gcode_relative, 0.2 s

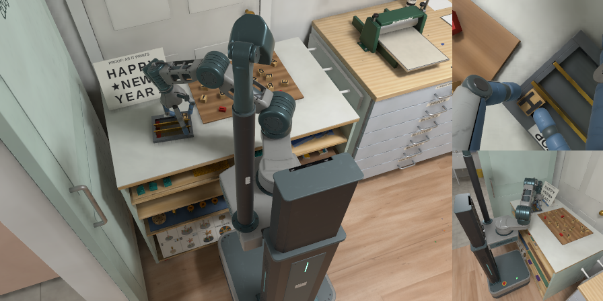R 527 237 40, -4 -30 -95, 13 94 -30, 29, tips 0 -24 157, 115 0 146, 0 24 157, -116 0 145. Base. Camera -624 350 1206, 60 -15 -78, -30 -95 -5

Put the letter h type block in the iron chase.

G91 G1 X-0.5 Y-0.4 Z0.3 A0.0 B0.0 C0.0 S29.2
M100 (index) 3.0 0.0 -3.0
M100 (ring) -2.4 0.0 -1.6
